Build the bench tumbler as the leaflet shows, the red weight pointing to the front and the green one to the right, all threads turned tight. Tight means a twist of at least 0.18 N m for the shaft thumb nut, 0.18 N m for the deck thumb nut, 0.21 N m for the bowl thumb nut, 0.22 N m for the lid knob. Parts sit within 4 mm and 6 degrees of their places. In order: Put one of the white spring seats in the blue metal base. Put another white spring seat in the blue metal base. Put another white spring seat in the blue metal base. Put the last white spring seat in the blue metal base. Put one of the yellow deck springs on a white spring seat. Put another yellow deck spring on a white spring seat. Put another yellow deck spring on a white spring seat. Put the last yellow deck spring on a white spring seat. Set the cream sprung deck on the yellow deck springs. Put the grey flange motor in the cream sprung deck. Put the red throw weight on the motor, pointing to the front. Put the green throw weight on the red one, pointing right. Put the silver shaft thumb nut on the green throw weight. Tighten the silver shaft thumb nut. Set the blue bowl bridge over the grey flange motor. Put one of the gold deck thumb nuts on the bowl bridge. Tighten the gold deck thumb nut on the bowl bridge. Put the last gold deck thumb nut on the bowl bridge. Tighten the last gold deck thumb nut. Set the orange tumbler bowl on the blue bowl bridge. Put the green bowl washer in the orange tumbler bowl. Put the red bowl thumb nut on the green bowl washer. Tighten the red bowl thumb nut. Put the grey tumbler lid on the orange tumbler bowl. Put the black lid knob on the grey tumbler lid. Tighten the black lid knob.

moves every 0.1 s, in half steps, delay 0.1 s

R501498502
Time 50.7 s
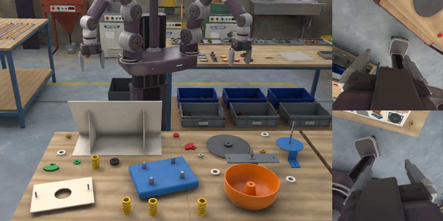C526 R410646663499600500409499458095e446545702 L602644685500600500409500458094e563549727

B500499504
L499498503 B500495513
R498500501 B501491525
B502487537
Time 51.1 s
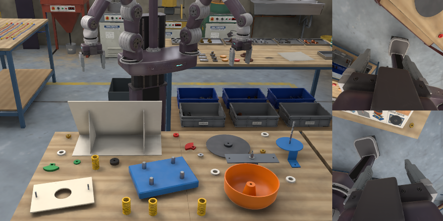C526 R411645661499600500411499455095e446545701 L603645688500600500411500455094e562549728

B502483548
B502479558
B502477565
B503475570
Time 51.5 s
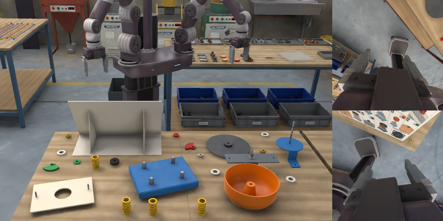C526 R418645644499600500419499442095e447545691 L603644702500600500419500442094e557549735

B504474573
B504473575
B503474573
B503476569
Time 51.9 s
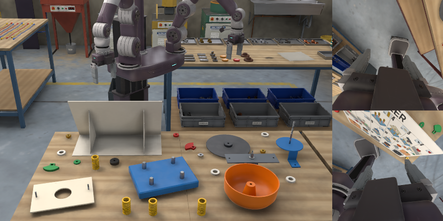C526 R433646623499600500434499425095e450545676 L600644722501600500434500425094e549549743

B503478562
B502481555
B502484546
B501487535
